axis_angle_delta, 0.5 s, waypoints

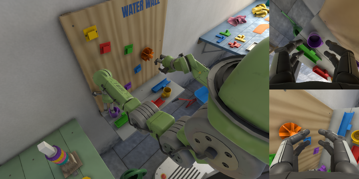R 542 -170 983, 78 -19 -59, -62 -22 -75, 22, tips 19 -19 147, 18 19 147, -18 20 147, -18 -20 147. L 592 196 827, -1 0 -100, 72 -70 0, 61, tips 18 39 147, 18 -39 147, -18 -39 147, -18 39 147. Base. Camera 101 379 1559, 52 -39 -76, -65 -76 -5

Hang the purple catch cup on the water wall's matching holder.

right position: -1.1 -2.2 -4.8; rotation: 0.71 0.04 -0.70 48.9; gripper: 0.9; thumb: 0.0 0.2 -0.1; index: 0.0 -0.4 0.0; middle: 0.0 -0.3 -0.1; ring: 0.0 0.3 -0.1
left position: 0.5 0.1 -0.8; rotation: 0.02 -0.18 0.98 3.5; thumb: 0.0 0.0 0.0; index: 0.0 0.0 0.0; middle: 0.0 0.0 0.0; ring: 0.0 0.0 0.0
base: 0.0 0.0 0.0
